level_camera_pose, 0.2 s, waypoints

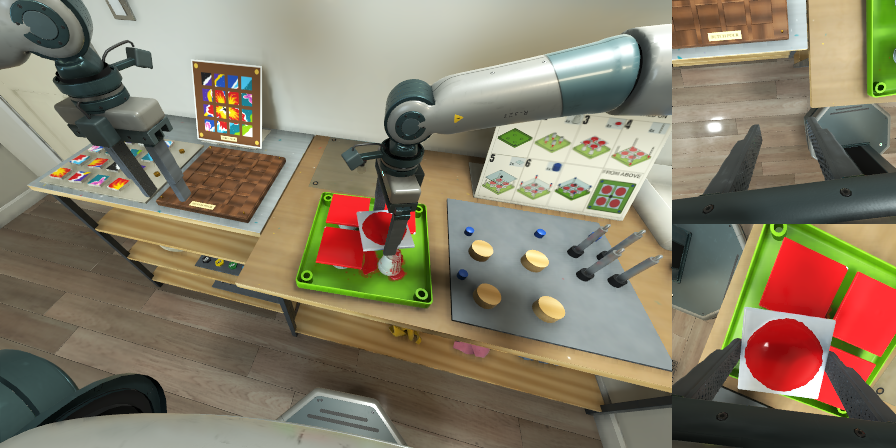R 106 439 359, 0 100 -1, -8 1 100, 107. L -318 330 359, 0 100 0, 99 0 -17, 60. Base. Camera 587, 0 76 64, 100 0 0
R526610340500600499492501600107 L421582340500600500599500483060 B500500500

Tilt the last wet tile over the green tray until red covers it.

R527610340484597481497519598097 L420582340500600500599500483060
